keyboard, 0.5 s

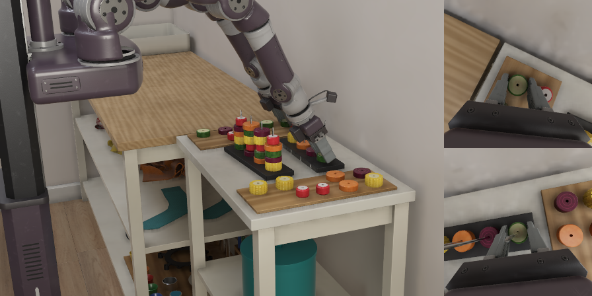R 246 601 1654, 47 87 16, 32 0 -95, 39. L 180 613 2006, 42 87 28, 56 0 -83, 41. Base. Camera 638, -1 33 94, 100 4 0

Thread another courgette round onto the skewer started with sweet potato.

R> f4 z15 L> x3
